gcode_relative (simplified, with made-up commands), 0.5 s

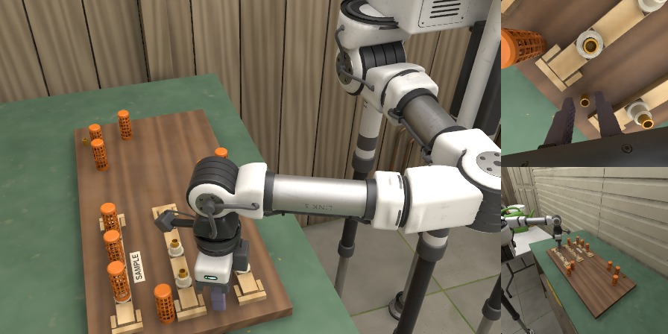R 599 251 44, 0 1 -100, -42 -91 0, 27. Base. Camera 708 753 702, -24 -75 -62, -95 30 0

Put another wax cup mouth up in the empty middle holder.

G91 G1 X0.0 Y0.2 Z7.8 A0.0 B0.0 C0.0 S8.4
